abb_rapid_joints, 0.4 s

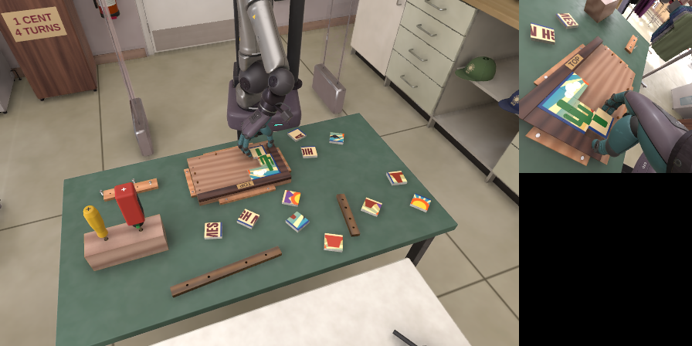R joints -49 -3 -32 129 -33 58 109, 353 11 888, -6 18 -98, 30 -94 -18, 58, tips 15 10 125, 24 84 125, 7 83 125, -10 40 62, -21 39 58. Torso joints 557. Base. Camera 1212 -4 1675, -69 1 -73, 2 100 0
MoveAbsJ [-49.3,-2.7,-32.1,128.8,-33.2,58.1,108.7], vmax, fine, tool0;
g_MoveTo 58.5;
Set_thumb [15.1,9.9,124.6];
Set_index [23.6,83.5,125.2];
Set_middle [6.6,83.2,125.1];
Set_ring [-9.9,40.2,62.4];
Set_little [-21.4,38.9,58.0];
Set_torso [556.6];
Set_base [0.0,0.0,0.0];

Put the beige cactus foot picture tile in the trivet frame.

MoveAbsJ [-50.4,-2.5,-30.4,128.7,-32.2,59.2,110.6], vmax, fine, tool0;
g_MoveTo 58.0;
Set_thumb [15.3,9.6,124.7];
Set_index [24.0,84.1,125.6];
Set_middle [6.7,82.9,125.0];
Set_ring [-9.8,40.2,65.6];
Set_little [-21.1,39.1,58.4];
